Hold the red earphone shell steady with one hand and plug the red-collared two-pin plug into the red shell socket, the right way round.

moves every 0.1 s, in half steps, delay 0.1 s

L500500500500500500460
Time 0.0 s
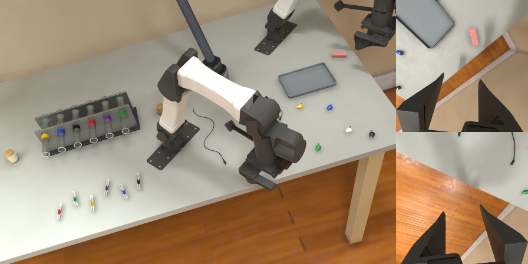C550 R496754419499600502563499577075 L590755534499600501563500577075

L487502491500506500500
L469506475498518500500
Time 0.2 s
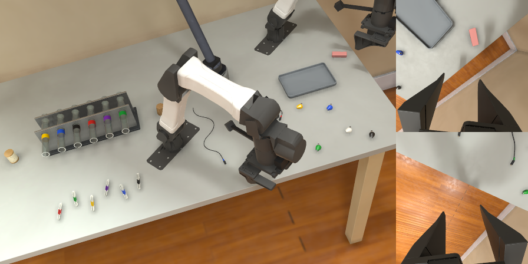C550 R496754419499600502563499577075 L589755533498600500565501576038

L443512452496534499500
L414516428494548499500
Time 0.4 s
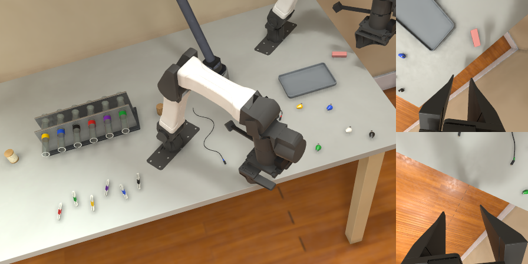C550 R496754419499600502563499577075 L585756530498600500570501571035

L394518413493556498500
L383520409493560498500
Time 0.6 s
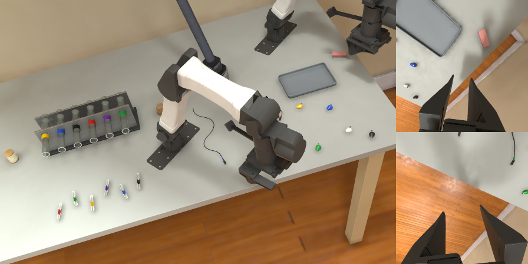C550 R496754419499600502563499577075 L574758520499600498583502555035

L381522410493560498500
L381524410493562498500
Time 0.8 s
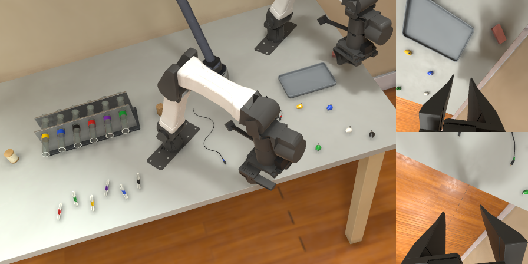C550 R496754419499600502563499577075 L566760514499600496590503543035

L381524408493562498500
L379528408495562497500
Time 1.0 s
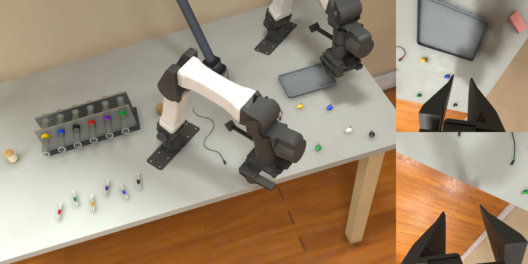C550 R496754419499600502563499577075 L556761506499600494597502526035

L379530408495562497500
L379526408495562497500
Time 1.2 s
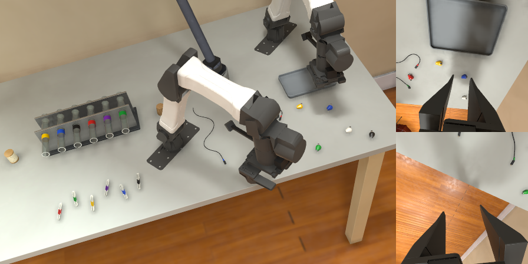C550 R496754419499600502563499577075 L543764497498600492600502503035

L381526408495562495500
L384528407492562494500
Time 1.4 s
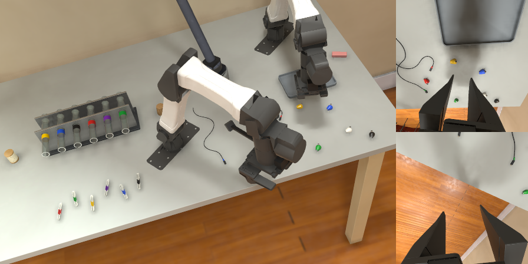C550 R496754419499600502563499577075 L535766491498600491599501489035

L392536413494562493500
L402542421494562493500
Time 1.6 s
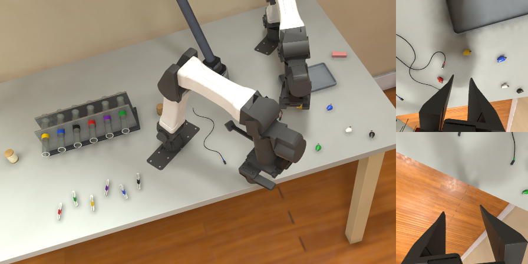C550 R496754419499600502563499577075 L526768483498599489596498471035

L422544435494554493500
L443540454497544495500
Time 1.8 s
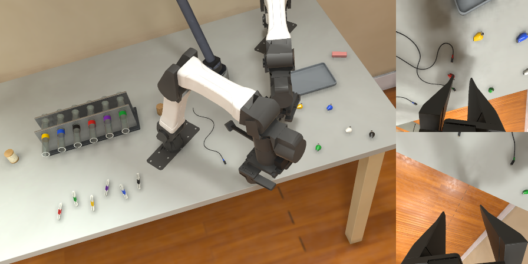C550 R496754419499600502563499577075 L517773476498599487588495452035

L464530472497530495500
hold
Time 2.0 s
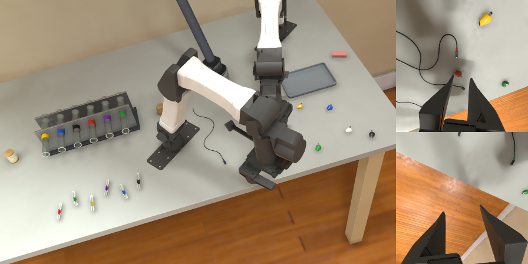C550 R496754419499600502563499577075 L514775474498599487584494445035

hold
L499506494500502500500
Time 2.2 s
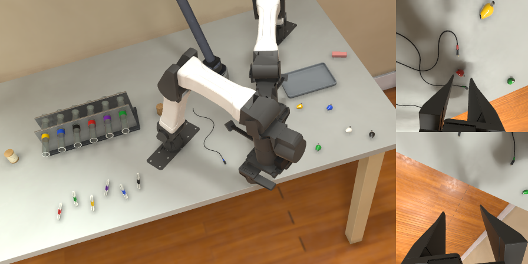C550 R496754419499600502563499577075 L514775474498599486583494445035

L499506496
hold
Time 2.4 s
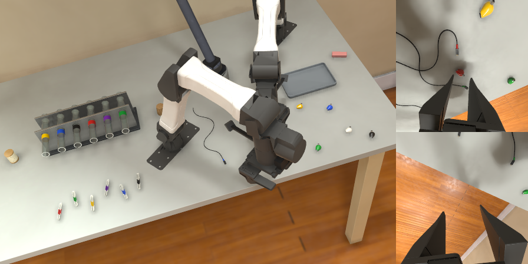C550 R496754419499600502563499577075 L514775473498599486583494444035

L500512500502498500500
L497524503502496500500
